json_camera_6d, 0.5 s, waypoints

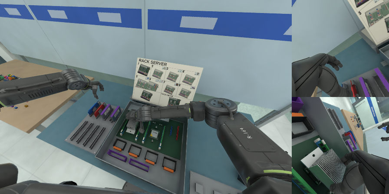R -76 149 642, 10 44 89, -95 -22 21, 50, tips 12 10 104, 20 73 105, 6 73 105, -8 36 47, -18 35 43. L -289 -22 605, 0 69 72, -8 72 -69, 58, tips 13 -4 105, 20 -75 105, 6 -74 105, -8 -34 56, -18 -33 50. Base. Camera 637, 0 -69 -72
{"right": {"position": [-0.076, 0.149, 0.642], "rotation": [-0.288, 0.871, -0.398, -0.952, -0.217, 0.214], "gripper": 0.050, "thumb": [0.012, 0.010, 0.104], "index": [0.020, 0.073, 0.105], "middle": [0.006, 0.073, 0.105], "ring": [-0.008, 0.036, 0.047], "little": [-0.018, 0.035, 0.043]}, "left": {"position": [-0.289, -0.022, 0.605], "rotation": [0.997, 0.053, -0.053, -0.075, 0.722, -0.688], "gripper": 0.058, "thumb": [0.013, -0.004, 0.105], "index": [0.020, -0.075, 0.105], "middle": [0.006, -0.074, 0.105], "ring": [-0.008, -0.034, 0.056], "little": [-0.018, -0.033, 0.050]}, "base": [0.000, 0.000, 0.000]}

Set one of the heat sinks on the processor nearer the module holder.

{"right": {"position": [-0.077, 0.151, 0.644], "rotation": [-0.321, 0.826, -0.464, -0.944, -0.236, 0.232], "gripper": 0.035, "thumb": [0.014, 0.041, 0.097], "index": [0.019, 0.056, 0.104], "middle": [0.006, 0.058, 0.103], "ring": [-0.008, 0.035, 0.047], "little": [-0.018, 0.035, 0.043]}, "left": {"position": [-0.289, -0.022, 0.605], "rotation": [0.997, 0.053, -0.053, -0.075, 0.722, -0.688], "gripper": 0.058, "thumb": [0.013, -0.004, 0.105], "index": [0.020, -0.075, 0.105], "middle": [0.006, -0.074, 0.105], "ring": [-0.008, -0.034, 0.056], "little": [-0.018, -0.033, 0.050]}, "base": [0.000, 0.000, 0.000]}
